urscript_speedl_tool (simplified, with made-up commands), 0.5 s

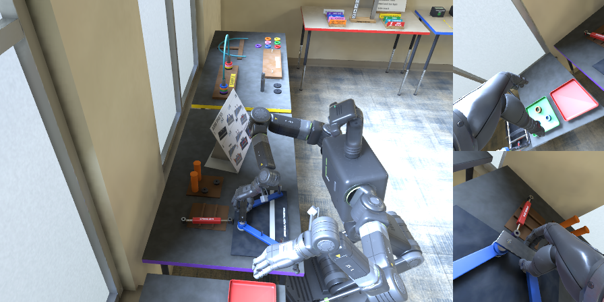R 77 1234 1096, 0 100 2, -100 0 9, 27, tips 16 25 124, 23 67 125, 7 67 125, -11 43 56, -22 41 51. L 151 941 602, 0 100 0, 99 0 -10, 96, tips 15 12 123, 21 -106 124, 4 -106 125, -13 -107 122, -28 -104 102. Base. Camera 1313, 0 63 77, 100 0 0

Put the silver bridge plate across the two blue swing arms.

right: speedl(in_tool([0.001, 0.000, 0.007, 0.00, 0.00, 0.00]), a=5)
right: rq_move(171)
right: set_thumb([-0.003, -0.038, 0.008])
right: set_index([0.002, 0.021, 0.004])
right: set_middle([0.001, 0.022, 0.005])
right: set_ring([0.000, 0.000, 0.000])
right: set_little([0.000, 0.000, 0.000])
left: speedl(in_tool([0.000, 0.000, 0.000, 0.00, 0.00, 0.00]), a=5)
left: rq_move(0)
left: set_thumb([0.000, 0.000, 0.000])
left: set_index([0.000, 0.000, 0.000])
left: set_middle([0.000, 0.000, 0.000])
left: set_ring([0.000, 0.000, 0.000])
left: set_little([0.000, 0.000, 0.000])
set_base([0.000, 0.000, 0.000])
